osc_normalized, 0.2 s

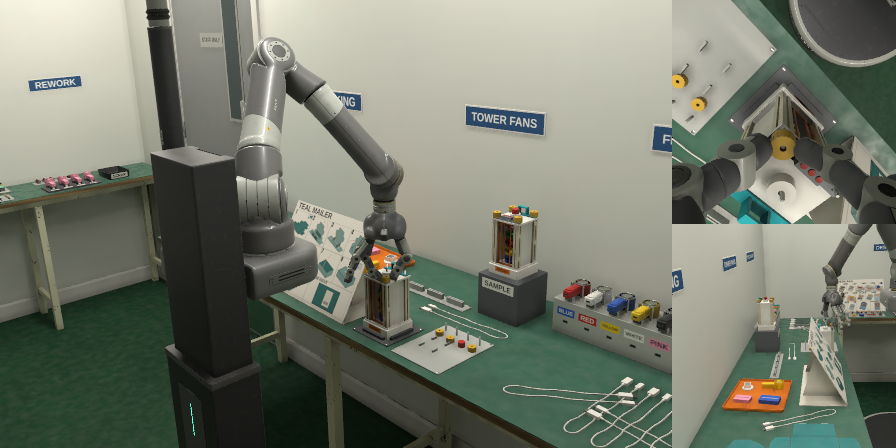R 427 -16 197, 0 0 -100, -68 73 0, 16, tips 0 -22 176, 30 98 175, 0 18 177, -30 99 175. Base. Camera -709 -1259 881, 59 75 -31, 78 -63 -4

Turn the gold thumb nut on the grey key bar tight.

[-0.002, 0.001, -0.006, 0.000, -0.001, 0.112, 0.78, 0.000, -0.044, 0.013, 0.000, 0.000, 0.000, 0.000, 0.057, 0.019, 0.000, 0.000, 0.000, 0.000, 0.000, 0.000]
